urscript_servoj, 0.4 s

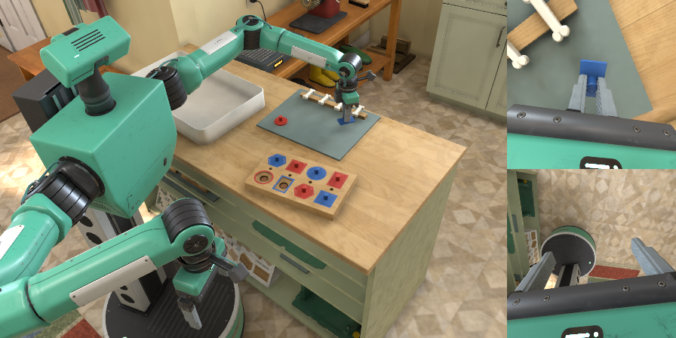R joints 125 60 -107 107 -70 98 -134, 524 -334 1133, 0 0 -100, 0 -100 0, 110. L joints 99 75 -111 82 -86 78 -141, 559 611 889, 0 0 -100, 54 -84 1, 14. Torso joints 601. Base. Camera 850 -691 1882, -35 65 -68, 92 39 -10
servoj([2.1855, 1.0390, -1.8658, 1.8637, -1.2131, 1.7145, -2.3366]) # right
rq_move(0) # right
servoj([1.7339, 1.3048, -1.9430, 1.4310, -1.4939, 1.3584, -2.4587]) # left
rq_move(222) # left
set_torso([0.601])
set_base([0.000, 0.000, 0.0000])

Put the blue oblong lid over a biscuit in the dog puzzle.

servoj([2.1835, 1.0394, -1.8668, 1.8646, -1.2149, 1.7120, -2.3366]) # right
servoj([1.7705, 1.3439, -1.9012, 1.7171, -1.5431, 1.4231, -2.0081]) # left
rq_move(233) # left
set_torso([0.603])
set_base([0.000, 0.000, -0.0001])
